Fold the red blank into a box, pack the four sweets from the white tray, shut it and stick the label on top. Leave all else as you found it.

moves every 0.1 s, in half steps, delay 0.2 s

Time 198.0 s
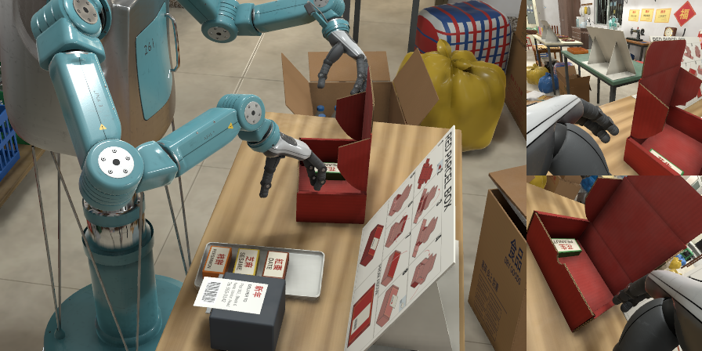C533 R514729581500600500591500541093t515493624i521601626m504601625e437679523 L544716667466571438413500549068t515495624i521412625m504412625e475702733

R490504449500446500500
R489506455500446500500
R489506458500446500500
R490506460499444502500
R490506460499444502500
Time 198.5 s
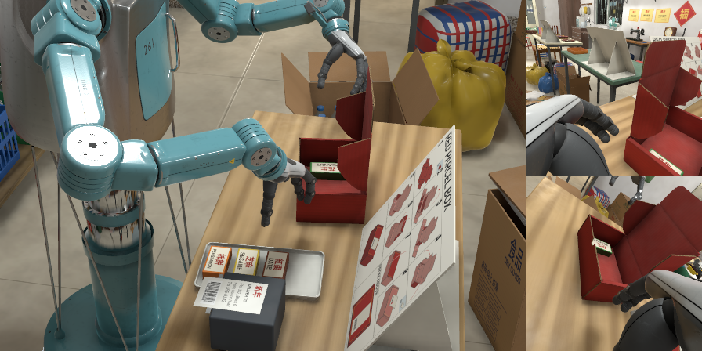C533 R511730567500600500561500579093t515493624i521601626m504601625e434671518 L544716667465571438413500549068t515495624i521412625m504412625e475702733

R490510456500444500500
R489514450500448500500
R485528445500464500500
R485538445500482500500
R489530465500492500500
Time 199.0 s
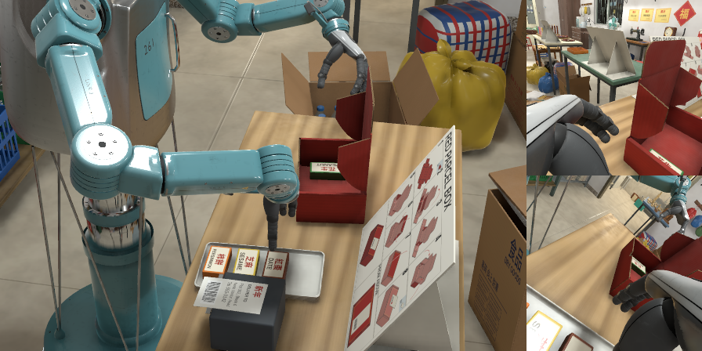C533 R508734554500600500520500598093t515493624i521601626m504601625e438672520 L545716667465571438413500549068t515495624i521412625m504412625e475702733

R497512486
hold
hold
R500520500
R498542499499498502500
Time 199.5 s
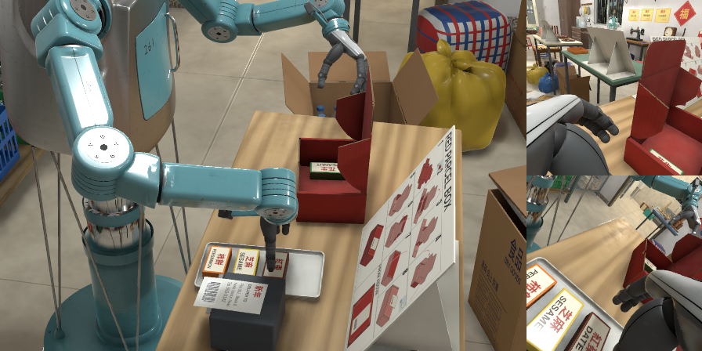C533 R507738550500600500517500599093t515493624i521601626m504601625e438673520 L544716667465571438413500549068t515495624i521412625m504412625e475702733

R498552499499496502500
R500544500
R500526500
hold
hold
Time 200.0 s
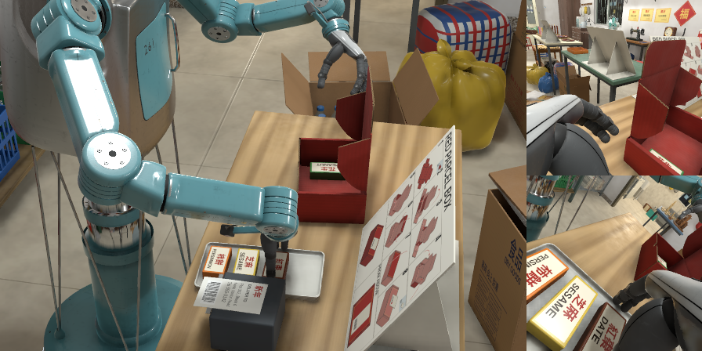C533 R507748550500600500515500599093t515493624i521601626m504601625e440678523 L544716667465571438413500549068t515495624i521412625m504412625e475702733

Rt500503500i500498500m500498500
Rt500508500i500493500m500492500
Rt500511500i500489500m500488500
Rt500507500i500493500m500495500
Ri500500499
Rt500509501i500498501m500499500
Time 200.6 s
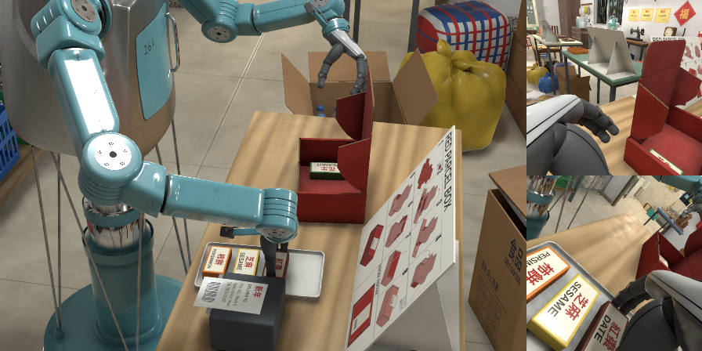C533 R507748549500600500515500599077t515500624i521592626m504593625e440678523 L544716667465571438413500549068t515495624i521412625m504412625e475702733

Rt500513501i500494501m500497500
hold
Rt500512500i500491500m500494499
hold
Rm500494500
Rm500496500
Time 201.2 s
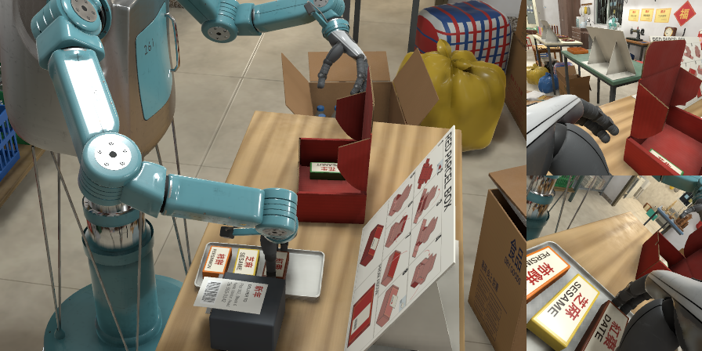C533 R507748549500600500515500599075t515502625i521592626m504593625e440678523 L544716667465571438413500549068t515495624i521412625m504412625e475702733

hold
R500496500
R500470500
R502444501500502500500e490470482
R504432509500510500500
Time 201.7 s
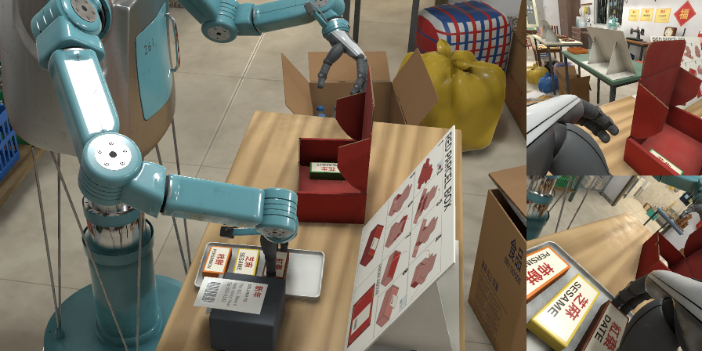C533 R507747550500600500515500599075t515502624i521592626m504592625e440677522 L544716667465571438413500549068t515495624i521412625m504412625e475702733

R506436520500522500500
R509452534500536500500
R511468545500546500500
R513480551500552500500
R513484551501554498500
